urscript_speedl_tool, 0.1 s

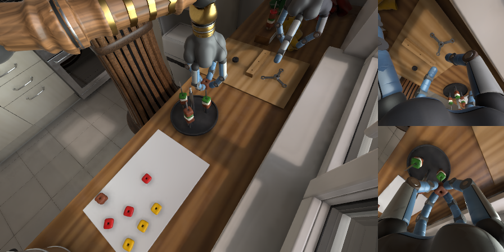R 10 446 443, 0 100 0, 85 0 -52, 27, tips 0 -24 178, 22 0 178, -1 23 178, -23 0 178. L 344 439 610, 0 100 0, 80 0 -60, 36, tips 0 28 179, 146 0 157, 0 -28 179, -146 0 157. Camera 637, -10 86 51, 99 11 0

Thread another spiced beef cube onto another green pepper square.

speedl(in_tool([0.000, 0.000, 0.000, 0.00, 0.00, 0.00]), a=5) # right
rq_move(239) # right
set_thumb([0.000, 0.000, 0.000]) # right
set_index([0.000, 0.015, 0.007]) # right
set_middle([0.013, 0.002, 0.002]) # right
set_ring([0.010, -0.019, -0.001]) # right
speedl(in_tool([0.000, 0.000, 0.000, 0.00, 0.00, 0.00]), a=5) # left
rq_move(208) # left
set_thumb([0.000, 0.000, 0.000]) # left
set_index([0.000, 0.000, 0.000]) # left
set_middle([0.000, 0.000, 0.000]) # left
set_ring([0.000, 0.000, 0.000]) # left
